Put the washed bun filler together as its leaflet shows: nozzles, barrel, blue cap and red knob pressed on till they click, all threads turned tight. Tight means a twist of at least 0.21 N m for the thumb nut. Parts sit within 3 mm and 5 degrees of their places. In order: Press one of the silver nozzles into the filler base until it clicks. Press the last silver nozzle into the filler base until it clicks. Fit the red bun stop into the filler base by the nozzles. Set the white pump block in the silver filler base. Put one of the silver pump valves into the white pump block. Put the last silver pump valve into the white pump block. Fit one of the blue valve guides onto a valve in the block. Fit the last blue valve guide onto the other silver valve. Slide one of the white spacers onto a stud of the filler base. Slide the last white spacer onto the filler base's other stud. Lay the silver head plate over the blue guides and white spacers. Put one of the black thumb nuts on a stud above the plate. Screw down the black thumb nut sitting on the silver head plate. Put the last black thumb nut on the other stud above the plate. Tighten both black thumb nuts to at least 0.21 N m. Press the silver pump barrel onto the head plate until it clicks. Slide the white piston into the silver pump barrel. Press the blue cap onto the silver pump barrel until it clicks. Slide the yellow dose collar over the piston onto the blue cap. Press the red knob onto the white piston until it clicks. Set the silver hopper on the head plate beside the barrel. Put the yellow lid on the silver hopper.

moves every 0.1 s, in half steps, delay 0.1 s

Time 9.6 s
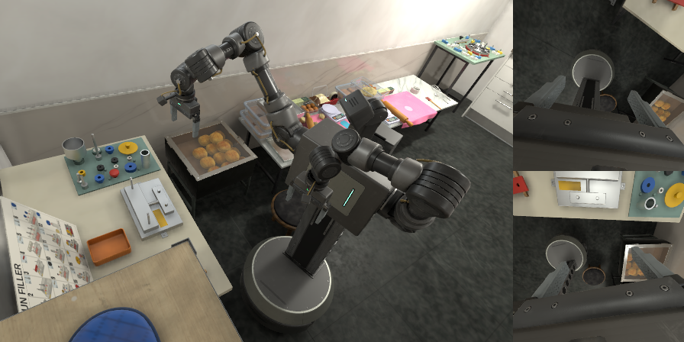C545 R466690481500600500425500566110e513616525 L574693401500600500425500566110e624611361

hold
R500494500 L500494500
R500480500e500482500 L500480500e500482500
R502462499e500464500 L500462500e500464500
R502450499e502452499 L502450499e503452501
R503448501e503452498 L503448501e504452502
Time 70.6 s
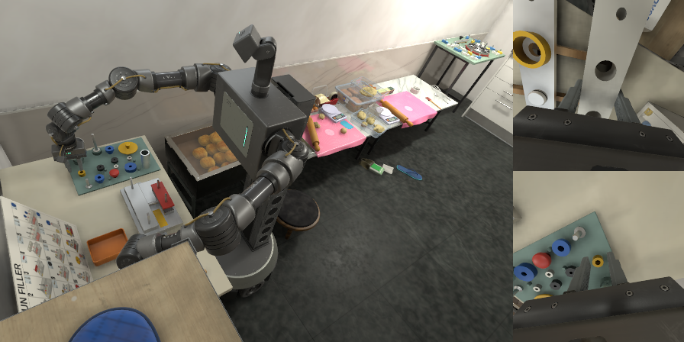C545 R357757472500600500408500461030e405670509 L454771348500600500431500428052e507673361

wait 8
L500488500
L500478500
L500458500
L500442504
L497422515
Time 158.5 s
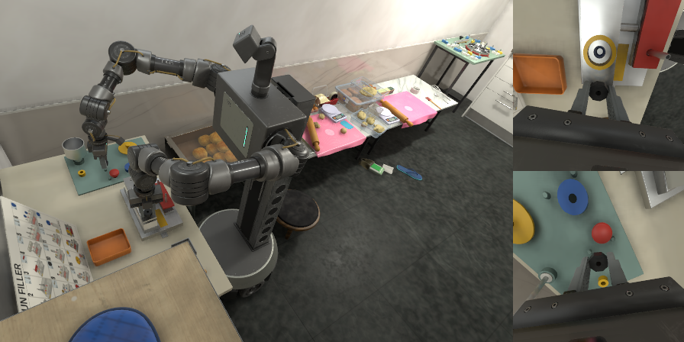C545 R382759486500600500535500406030e398658537 L442750422501600500592499538028e484656386

R532482479500460500500
R532482479502460499500
R531482477500460500500
R532482476500460500500
R533482478500460500500
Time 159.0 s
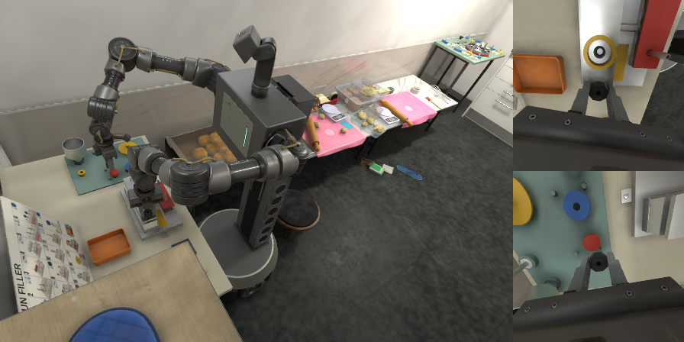C545 R391754480500600500566500425030e400653533 L442750422501600500592499538028e484657386

R533482478500462500500
R531482477499462498500
R532482476499460498500
R532482479500460500500
R533482478500460500500
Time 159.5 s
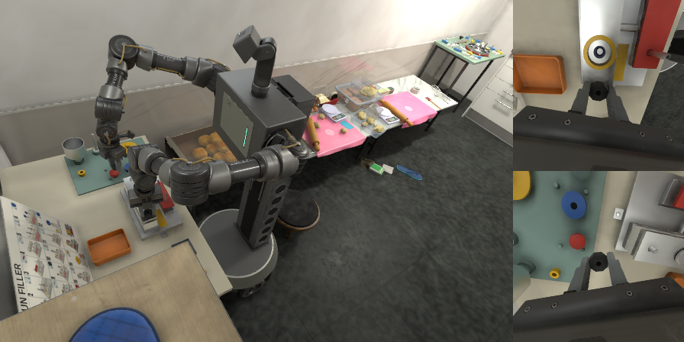C545 R399750475500600500588500452030e402648528 L442750422501600500592499538028e484657386

R532482479502460499500
R532482476502460499500e514474473
R532482476500460500500
R533482478500460500500
R532482479500460500500
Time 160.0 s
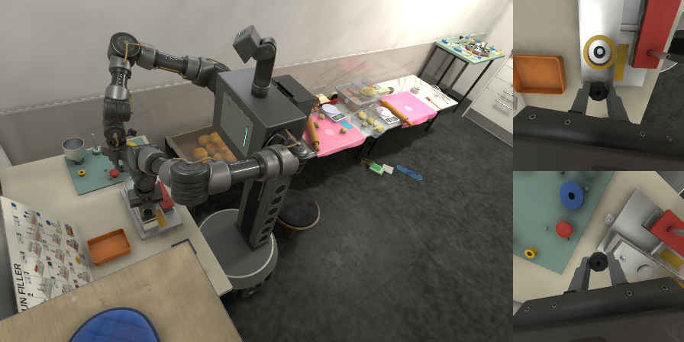C545 R408745468500600500600500490030e406643521 L442750422501600500592499538028e484657386

R531482477500460500500
R530488480500464500500
R528494481500468500500
R521500485499474498500
R514504489499480498500
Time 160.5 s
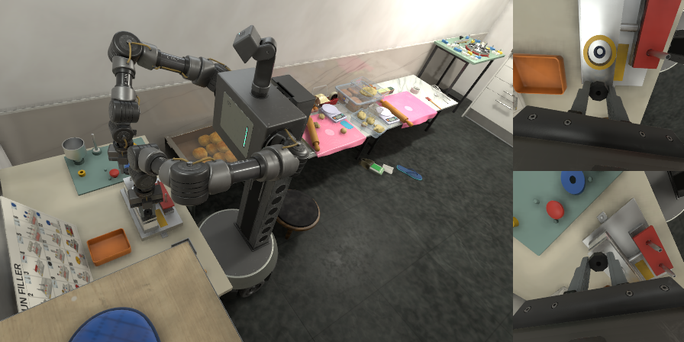C545 R415743464500600500598500519030e408640516 L442750422501600500592499538028e484657386

R509508495
R503510498500496500500
R502506499500498500500
hold
hold
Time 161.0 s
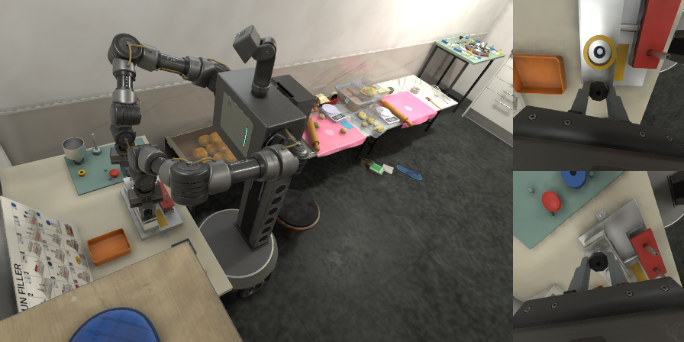C545 R416744463500600500597500522030e409641515 L442750422501600500592499538028e484656386

hold
R500504500
R500508500
R500514500
R500518500
R500522500
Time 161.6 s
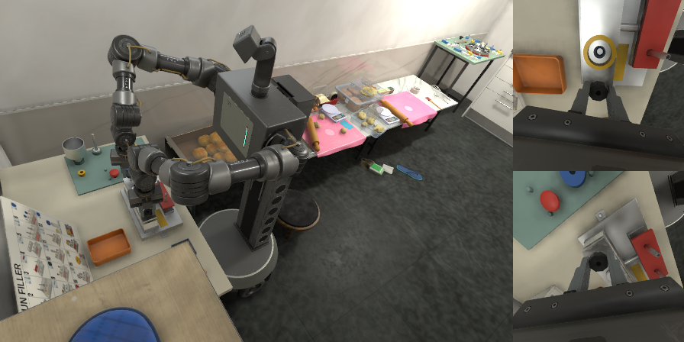C545 R416747463501600500597499522030e408643514 L442750422501600500592499538028e484656386

R500520500
R501516502
R501510502
hold
hold
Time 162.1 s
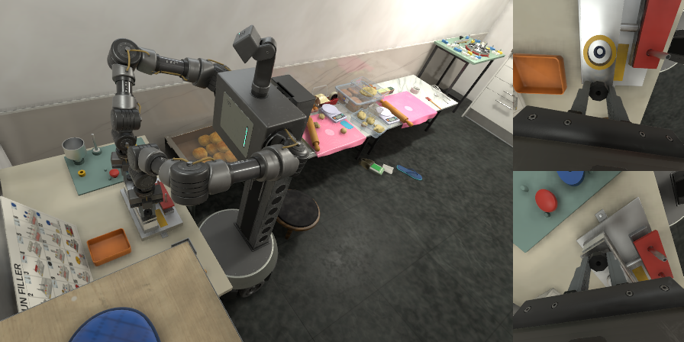C545 R415750463500600500598500522029e408645514 L442750422501600500592499538028e484657386

R500504500500544500500e501504497 L500500500500546500500
R500504500500588500500 L500500500500590500500e499476510
R500504500500612500500 L500500500500614500500
R500504500500614500500 L500500500500616500500
R500504500500614500500 L500500500501616502500
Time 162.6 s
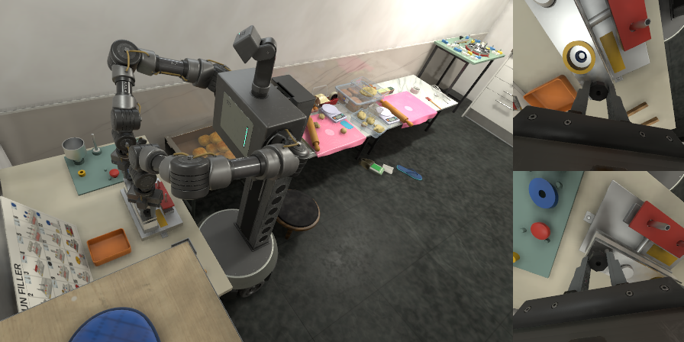C545 R415750463500600500589500454029e406648515 L442750422500600500595499468028e484652388

R500504500500614500500 L500500500501614502500e500472512
R500504500500616500500 L500500500500616500500
R500502500500616500500 L500500500500618500500
R500502500500614500500e495520503 L500500500500616500500
R500502500500614500500 L500500500500616500500
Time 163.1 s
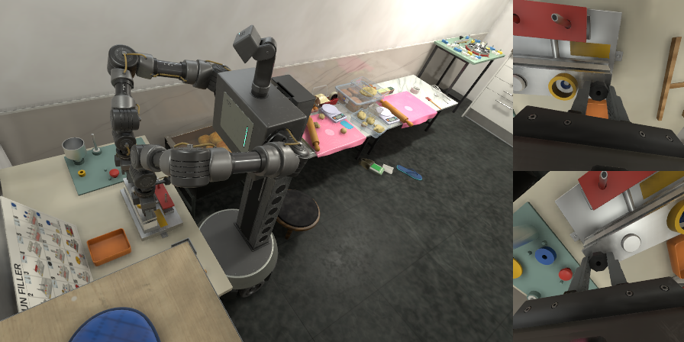C545 R415750463500600500500500400029e404654517 L442750422500600500512500401028e484646391

R500502500500614500500 L500500500500616500500e500488507
R500502500500616500500 L500500500500616500500
R500502500499616498500e498506501 L500500500502616499500e502500499
R500502500499616498500e502496499 L500500500500616500500
R500502500500616500500 L500500500500616500500e501504497
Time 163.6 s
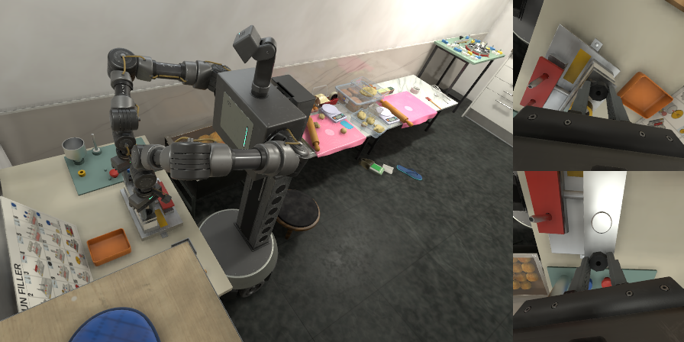C545 R415750463500600500415500447029e403656518 L442750422500600500422499438028e484643393

R500502500500614500500e501502497 L501500502500616500500
R500502500500614500500e501498497 L501500502500616500500e500506496
R500502500500612500500 L501500502499616498500
R500502500500614500500 L501500502500616500500
R500502500500608500500e498508501 L501500502500608500500
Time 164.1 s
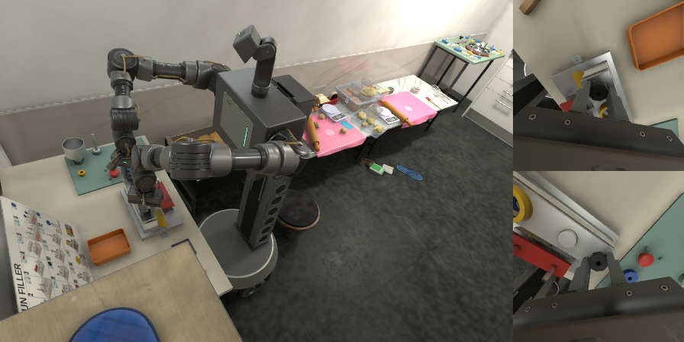C545 R415750463500600500406500534029e403658518 L442750422499600500403499525028e483642394

R500502500499570498500 L501500502499572498500
R500502500500528500500
hold
hold
R500502500500498500511 L501500502500500500511
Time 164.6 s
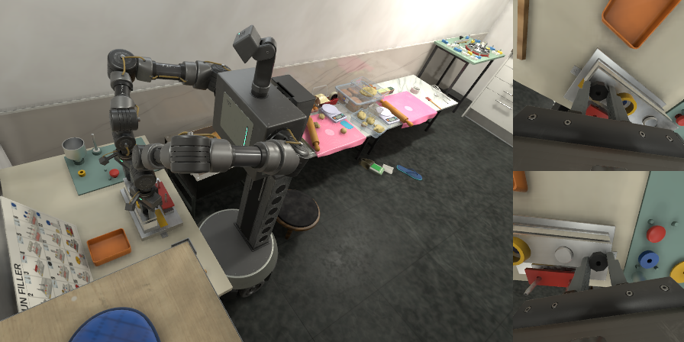C545 R416750463500600500421500561029e403658518 L442750422500600500416500554028e483641395

hold
hold
hold
R500498500500494500500 L500500500499492498500
R500498500500458500500 L500500500500456500500
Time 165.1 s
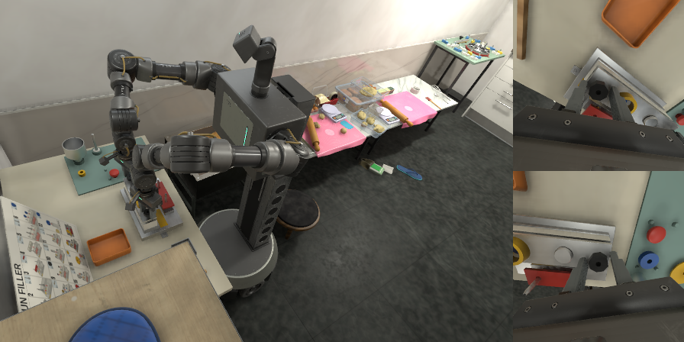C545 R415750463500600500420500560040e403658518 L442750422500600500415500553039e483641395

R500500500500416500500e503482498 L500500500500416500500
R502500499500394500500 L501500497500394500500
R502500499500390500500 L501500497500390500500
R500498500500390500500e505478497 L502500499500390500500
R501500502500390500500 L500500500500390500500
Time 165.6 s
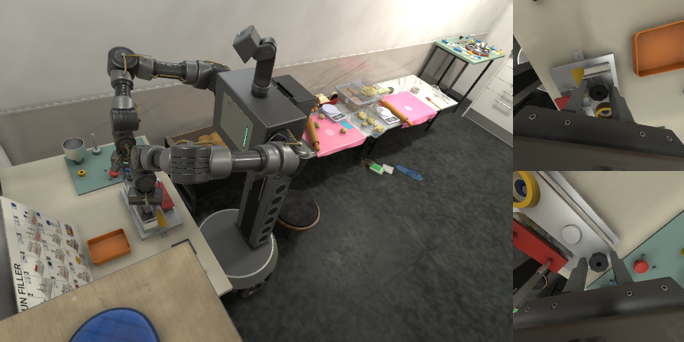C545 R415750463500600500403500478040e404654517 L442750422500600500405500470039e484646391

R500500500500390500500e508476493 L500500500500390500500
R500500500500390500500 L500500500500390500500
R500498500500390500500 L500500500500388500500
R500500500500390500500e509478492 L500500500500390500500
R500500500500388500500 L501500502500390500500
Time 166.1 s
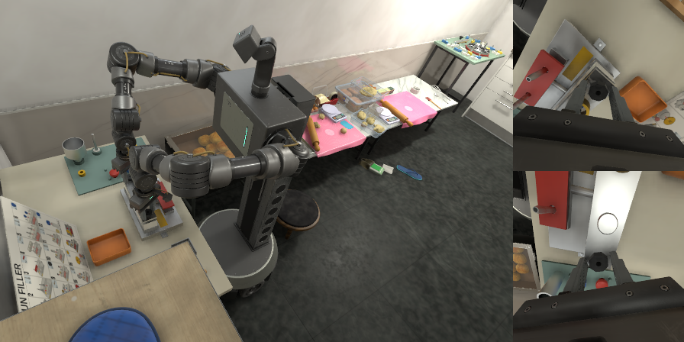C545 R415750463500600500464500407040e406648515 L442750422500600500473500404039e485653387

R500500500500390500500 L501500502500390500500
R502498499500390500500 L500500500499390498500e498520497
R501500502500388500500e502496499 L499500498499388498500
R500500500500390500500 L500500500500390500500e500500500
R499500503500388500500e498504504 L501500502500388500500
